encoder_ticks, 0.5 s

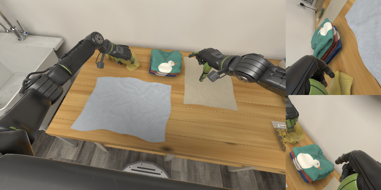R joints 71 58 -82 110 42 -34 42, 554 -162 1005, 33 18 -93, 80 46 38, 72, tips 15 -12 123, 16 106 123, 6 43 75, -10 40 66, -22 39 60. L joints 58 28 -50 55 88 -57 -82, 655 184 896, 39 0 -92, -15 99 -6, 33, tips 15 -14 125, 15 -79 125, 7 -43 75, -10 -40 66, -22 -39 60. Torso joints 470. Base. Head 8 56. Camera 95 10 1427, 55 8 -83, 14 -99 0
2860,2707,1117,3305,2531,1657,2529,72,15,-12,123,16,106,123,6,43,75,-10,40,66,-22,39,60,2704,2369,1478,2669,3045,1396,1109,33,15,-14,125,15,-79,125,7,-43,75,-10,-40,66,-22,-39,60,470,0,0,2048,2140,2685

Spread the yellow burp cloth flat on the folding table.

2860,2707,1117,3305,2531,1657,2529,72,15,-12,122,15,107,123,6,43,75,-10,40,66,-20,39,60,2704,2340,1488,2609,3068,1371,920,33,15,-14,125,16,-79,126,7,-43,75,-10,-40,65,-21,-39,59,470,0,0,2048,2138,2685
